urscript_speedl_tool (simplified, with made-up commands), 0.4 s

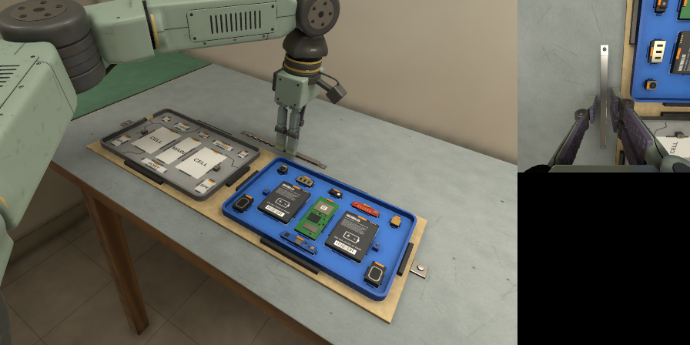R 89 358 559, 0 100 0, -55 0 -83, 21. Camera 381, 4 62 78, 100 -7 0

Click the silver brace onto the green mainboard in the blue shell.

speedl(in_tool([-0.001, 0.000, 0.019, 0.00, 0.00, 0.00]), a=5)
rq_move(210)
